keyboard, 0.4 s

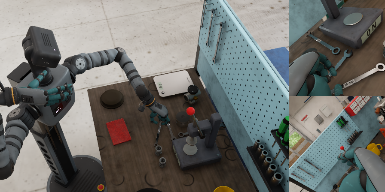R -321 845 765, 55 18 82, 83 4 -56, 96, tips 15 -12 123, 21 106 124, 4 106 125, -13 107 122, -28 104 102. L 57 1439 977, -5 98 -20, -98 -1 19, 9, tips 18 -30 106, 18 -65 108, 6 -43 74, -10 -40 66, -21 -39 60. Camera 1481, -1 77 63, 100 2 0

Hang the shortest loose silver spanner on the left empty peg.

L> f32 w1 x1
